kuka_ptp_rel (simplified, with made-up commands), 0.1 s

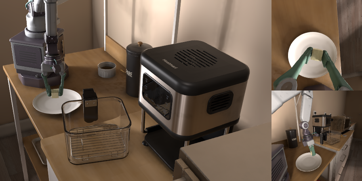R joints 50 48 147 8 -27 -170, 182 -240 830, 9 -21 -97, -93 -37 -1, 25. Camera 782 -1328 1548, -21 84 -50, 96 26 4

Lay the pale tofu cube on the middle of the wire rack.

PTP_REL {A1 -0.60, A2 -2.28, A3 0.18, A4 2.54, A5 1.48, A6 -0.46}
GRIP(25.0)
